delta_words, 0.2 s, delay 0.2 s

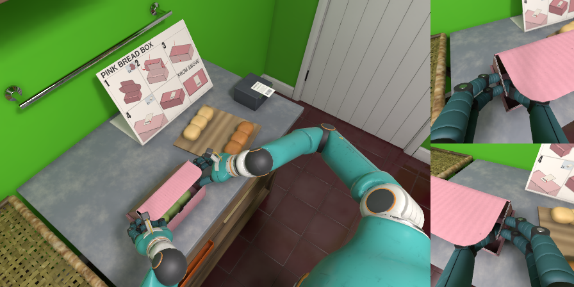R -60 796 501, -74 62 26, 26 -9 96, 0, tips 0 -9 145, 12 12 147, -12 4 146. L -192 800 336, -43 62 65, 87 10 48, 0, tips 0 8 145, 12 -11 146, -12 -5 146. Base. Camera 916, 0 79 61, 100 0 0

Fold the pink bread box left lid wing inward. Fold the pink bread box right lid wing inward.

R left 2 down 3 near 1 ccw 1 tipright 1t500504498i500491497m500501501 L down 3 away 2 tipnear 1 open 1t500502500i500498500m500498500 B500500500
